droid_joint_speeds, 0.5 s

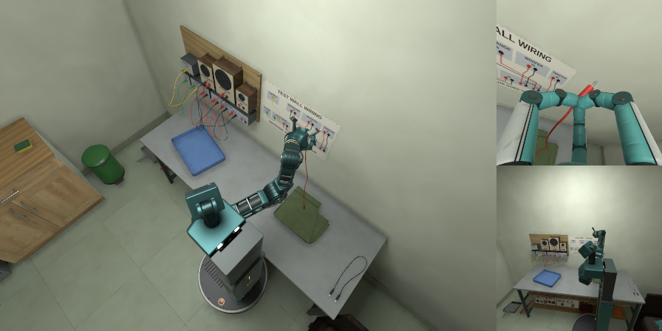R joints 113 100 79 56 -109 96, -30 -563 701, -15 -93 -32, -98 11 13, 0, tips 0 -10 138, 4 2 134, -9 5 138. Torso joints 555. Base. Camera -322 150 1620, 36 -37 -86, -72 -69 0

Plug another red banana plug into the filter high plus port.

[0.01, 0.00, -0.01, 0.01, 0.01, 0.00, 0.98, 0.000, 0.000, 0.000, 0.000, 0.000, 0.000, 0.000, 0.000, 0.000, 0.000, 0.237, 0.000, 0.000]
